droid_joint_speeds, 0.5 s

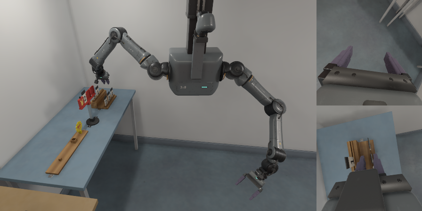R joints 32 139 -121 93 -43 20 -128, -310 -685 982, -52 6 -85, 13 99 -1, 26. L joints 31 51 -66 70 -33 19 -138, 476 281 639, 28 -65 -71, -81 -56 19, 94. Torso joints 380. Base. Camera 1242 -191 1718, -85 -3 -53, -3 100 -2

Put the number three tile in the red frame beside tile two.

[0.23, -0.18, -0.20, -0.09, 0.06, -0.13, 0.07, 0.73, 0.00, 0.00, 0.00, 0.00, 0.00, 0.00, 0.00, 0.00, 0.001, 0.000, 0.000, 0.000]
